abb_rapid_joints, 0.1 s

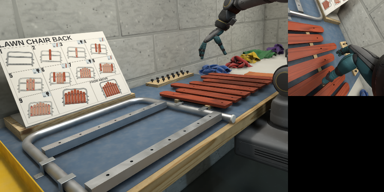R joints 13 -12 -8 107 22 65 -55, 399 -61 153, -10 -8 -99, 87 47 -13, 81, tips 13 -10 103, 18 89 104, 3 90 105. Torso joints 426. Base. Camera -169 863 289, 73 -63 -27, -67 -73 -10
MoveAbsJ [12.9,-12.0,-7.5,107.5,21.8,64.8,-55.0], vmax, fine, tool0;
g_MoveTo 80.6;
Set_thumb [12.6,-10.3,103.3];
Set_index [17.8,89.0,104.3];
Set_middle [3.4,89.6,105.3];
Set_torso [425.7];
Set_base [0.0,0.0,0.0];

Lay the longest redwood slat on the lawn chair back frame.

MoveAbsJ [7.3,-5.4,-8.9,103.9,29.6,77.5,-82.8], vmax, fine, tool0;
Set_base [0.1,0.0,0.0];
